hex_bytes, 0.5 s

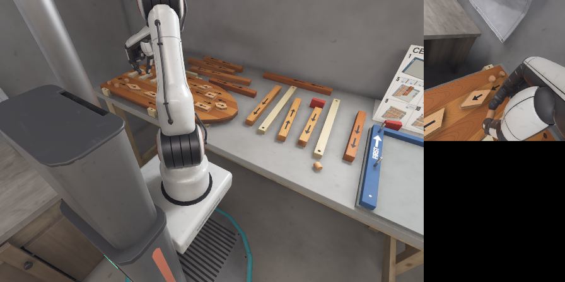R -329 429 946, -1 100 -4, -100 -1 6, 6, tips 20 46 176, 23 84 178, 10 64 90, -15 61 80, -31 59 72. Base. Camera 1409, -1 69 73, 100 1 0

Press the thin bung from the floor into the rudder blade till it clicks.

4C83688A57FE7AC69DFFF80D80A7FE8008008008018017F47F78067F1800800800800800800
